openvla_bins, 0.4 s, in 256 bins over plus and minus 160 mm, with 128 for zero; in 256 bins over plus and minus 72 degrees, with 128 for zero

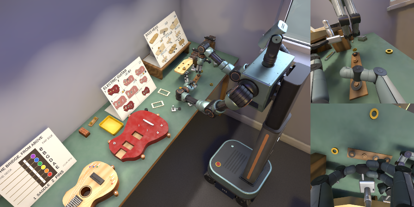R 354 -267 2096, -3 65 76, -28 72 -63, 20, tips 0 -22 130, 12 16 130, -12 15 129. L 326 -177 2077, 60 -48 64, 74 63 -22, 55, tips 0 -28 107, 12 -99 132, -12 -100 131. Base. Camera 1497, -6 -67 -74

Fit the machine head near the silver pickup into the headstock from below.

123 139 147 127 130 126 10 128 128 128 128 128 128 128 128 128 128 128 128 128 128 128 110 128 128 128 128 128 128 128 128 128 128 128 128
